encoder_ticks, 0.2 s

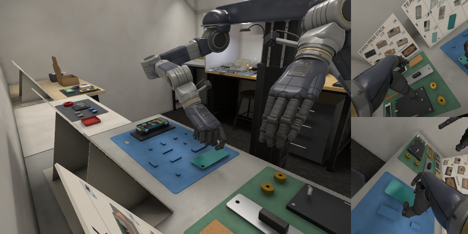R joints 26 71 -92 94 86 -55 -26, 405 48 47, 0 -1 -100, 0 100 -1, 35, tips 15 13 111, 15 81 112, 7 44 74, -10 40 66, -22 39 59. L joints 59 55 -48 123 48 -110 27, 430 269 192, 0 0 -100, -100 0 0, 96, tips 15 12 123, 21 -106 124, 4 -106 125, -13 -107 122, -28 -104 102. Torso joints 530. Base. Camera 836 436 386, -57 -73 -38, -77 63 -5
2343,2858,998,3122,3027,1419,1757,35,15,13,111,15,81,112,7,44,74,-10,40,66,-22,39,59,2719,2670,1506,3449,2591,799,2351,96,15,12,123,21,-106,124,4,-106,125,-13,-107,122,-28,-104,102,530,0,0,2048

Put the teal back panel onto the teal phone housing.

2331,2838,982,3105,3007,1442,1753,35,15,13,112,15,82,112,7,44,74,-10,40,66,-21,39,59,2719,2670,1506,3450,2592,799,2351,96,15,12,123,21,-106,124,4,-106,125,-13,-107,122,-28,-104,102,530,0,0,2048
